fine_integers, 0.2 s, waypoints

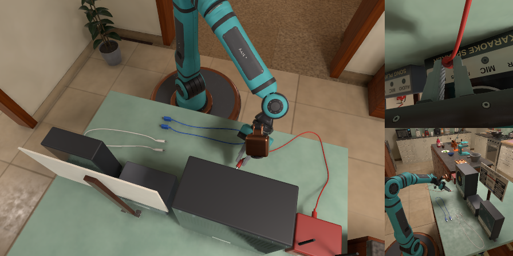R 535 366 73, 71 -25 -66, 32 95 -1, 14. Camera 903 339 881, -47 -20 -86, -31 95 -4
53461,36636,7309,3739,22698,-1778,1370

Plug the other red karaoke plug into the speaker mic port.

54904,39597,5977,1382,22545,-720,32
